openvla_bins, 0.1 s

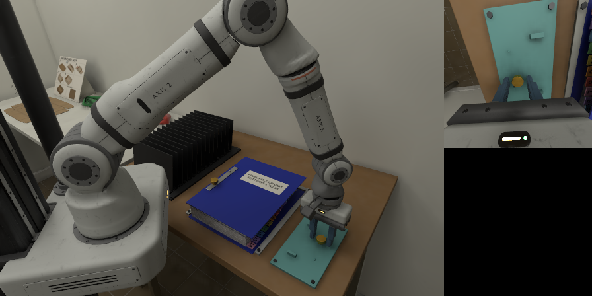R 263 235 741, 7 87 49, -75 -27 60, 35. Base. Camera 609, -8 -87 -49

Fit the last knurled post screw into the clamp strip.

128 128 128 128 128 128 0 128 128 128
